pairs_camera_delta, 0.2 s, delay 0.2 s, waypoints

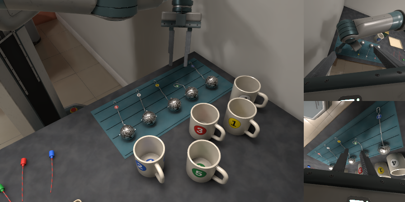R 92 -135 811, -4 95 30, 99 8 -12, 40. L 23 -420 763, 36 93 0, -62 24 -75, 128. Camera 1396, -4 -68 -74

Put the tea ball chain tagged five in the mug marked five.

R: position x=+0 y=+4 z=+2 rotation rx=-0.2 ry=-2.6 rz=-2.7 grip=-5 | L: position x=-1 y=+0 z=-1 rotation rx=+0.1 ry=+0.5 rz=-0.3
